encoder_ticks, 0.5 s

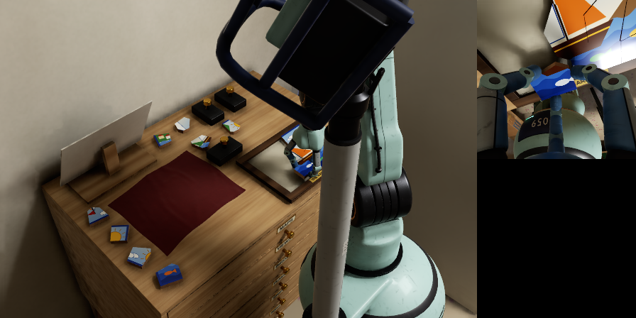R joints 29 15 139 6 23 110, 271 -156 47, -1 0 -100, -82 -57 0, 45, tips 0 -31 147, 25 15 147, -27 15 147. Torso joints 314. Base. Camera -316 697 1027, 52 -51 -69, -70 -71 0
2383,2219,3628,2118,2305,3304,45,0,-31,147,25,15,147,-27,15,147,314,0,0,2048

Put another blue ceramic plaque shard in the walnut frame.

2382,2231,3625,2116,2295,3306,30,0,-25,145,19,11,145,-21,9,145,314,0,0,2048
